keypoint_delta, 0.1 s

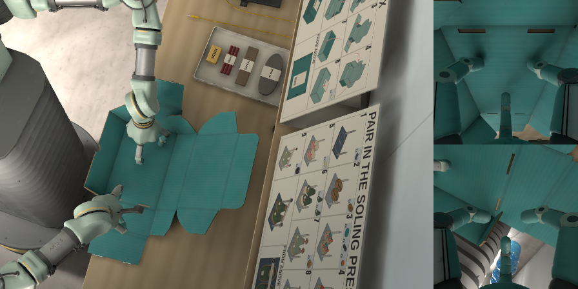R -231 1525 375, 4 94 35, -40 33 -85, 49, tips 0 -33 134, 28 16 133, -28 16 133. L -153 1572 574, -4 99 -14, 96 8 28, 74, tips 0 45 146, 39 -22 146, -39 -23 146. Base. Camera 1593, 3 94 35, 100 -4 0

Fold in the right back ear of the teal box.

R504503464527504485482497516t500500501i500500500m500500500 L500510502505500499496498496t500503501i498501502m500500500 B500500500
